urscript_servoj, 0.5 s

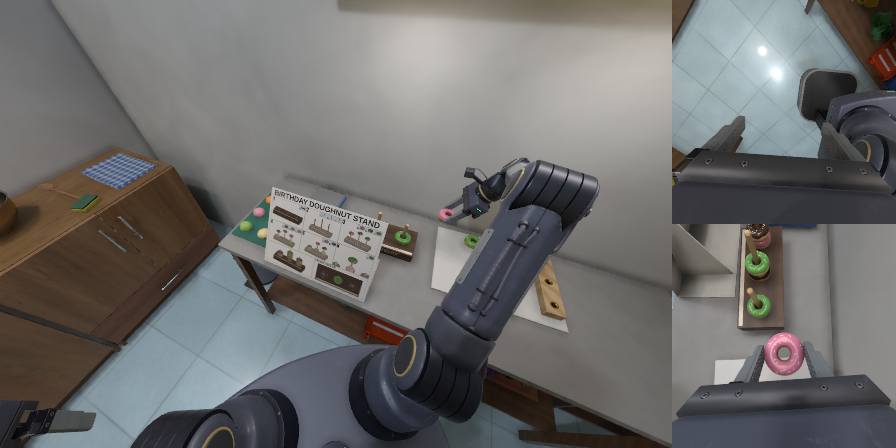R joints 37 34 -19 66 28 76 64, 456 -535 970, 29 41 -87, 82 -57 1, 55. L joints -13 -43 -27 121 -38 94 -12, 141 401 1086, 0 0 -100, 0 -100 0, 110. Torso joints 519. Base. Camera 46 -21 1530, 63 -17 -75, -26 -96 0
servoj([0.6418, 0.6000, -0.3382, 1.1454, 0.4854, 1.3339, 1.1103]) # right
rq_move(127) # right
servoj([-0.2261, -0.7451, -0.4657, 2.1090, -0.6607, 1.6479, -0.2124]) # left
rq_move(0) # left
set_torso([0.519])
set_base([0.000, 0.000, 0.0000])

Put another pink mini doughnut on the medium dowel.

servoj([0.4197, 0.5056, -0.2922, 1.4156, 0.4046, 1.1882, 1.1339]) # right
rq_move(129) # right
set_base([0.000, 0.000, 0.0003])
